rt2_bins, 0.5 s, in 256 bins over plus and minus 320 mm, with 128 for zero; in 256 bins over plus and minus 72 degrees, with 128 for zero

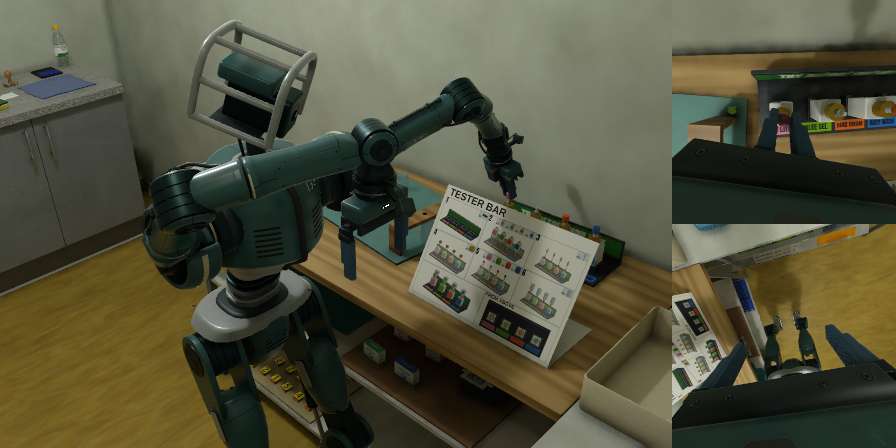R 413 -50 446, 0 0 -100, 0 -100 0, 110. L 129 794 142, 9 34 -94, 96 -26 0, 17. Base. Camera 1092 -744 1073, -64 58 -50, 68 73 -4

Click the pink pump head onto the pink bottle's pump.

0 128 128 128 128 128 128 0 128 128 124 129 128 128 255 128 128 128
